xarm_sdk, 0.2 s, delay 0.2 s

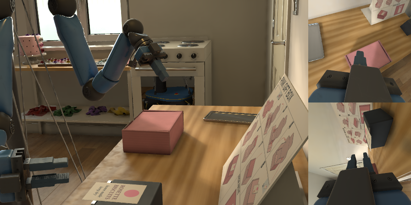R 441 -557 120, 90 43 -3, -3 0 -100, 23. L 531 23 209, 58 -41 -70, -58 -81 0, 0. Base. Camera 805 -1188 435, -24 94 -25, 97 24 -4
right.set_servo_cartesian([441.0, -556.8, 120.2, -91.8, 0.7, -64.5])
right.set_gripper_position(212)
left.set_servo_cartesian([531.2, 23.1, 208.8, 180.0, -45.2, -35.6])
left.set_gripper_position(0)
base.move(0.0, 0.0, 0.0)

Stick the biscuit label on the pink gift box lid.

right.set_servo_cartesian([441.2, -557.0, 95.8, -91.8, 0.7, -64.5])
left.set_servo_cartesian([531.6, 22.9, 183.6, 180.0, -45.2, -35.6])
base.move(0.1, 0.0, 0.0)
